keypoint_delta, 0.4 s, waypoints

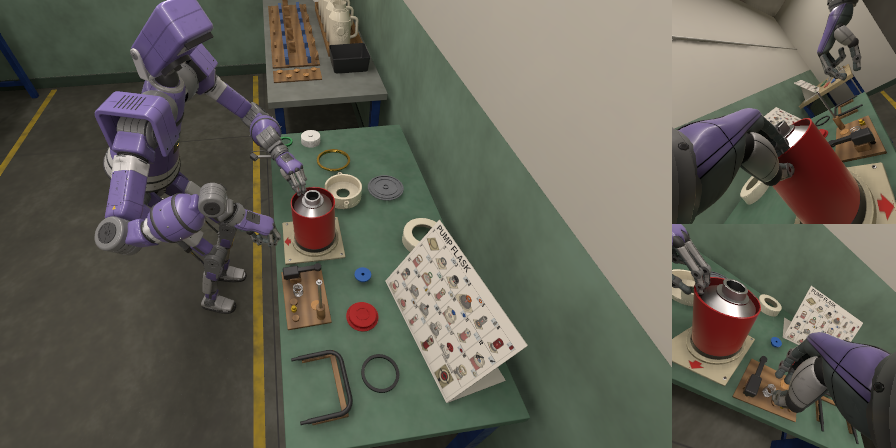R -212 890 725, 1 100 0, 100 -1 6, 18, tips 15 31 124, 24 63 126, 6 63 125, -10 41 66. L -129 925 979, 35 84 -42, -51 54 67, 10, tips 15 -35 124, 23 -61 125, 7 -60 125, -10 -43 56. Base. Camera 1122, 0 75 67, 100 0 0

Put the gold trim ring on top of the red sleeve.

R500500500495499500504499501r500500500 L498490500501502503505496497t500501500i500500500m500500500r500501503 B501500500
